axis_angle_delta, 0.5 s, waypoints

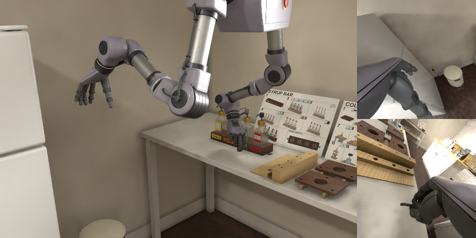R 181 -296 73, 0 0 -100, -69 73 0, 13, tips 15 32 124, 22 60 125, 5 60 125, -12 42 56, -27 39 52. L 430 331 406, 0 0 -100, -100 0 0, 96, tips 15 12 123, 26 -105 124, 5 -106 125, -16 -106 122, -40 -102 103. Base. Camera -504 1157 703, 56 -78 -29, -82 -57 -4

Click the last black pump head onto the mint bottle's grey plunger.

right position: 0.4 -1.8 12.2; rotation: 0.01 0.00 -1.00 4.0; gripper: 0.0; thumb: 0.5 3.3 -1.6; index: -0.2 -1.9 -0.8; middle: 0.0 -1.7 -0.9; ring: 0.0 0.1 -0.1; little: 0.0 0.1 -0.1
left position: 0.0 0.0 0.0; rotation: 0.91 -0.37 0.17 0.1; thumb: 0.0 0.0 0.0
base: 0.0 0.0 0.0
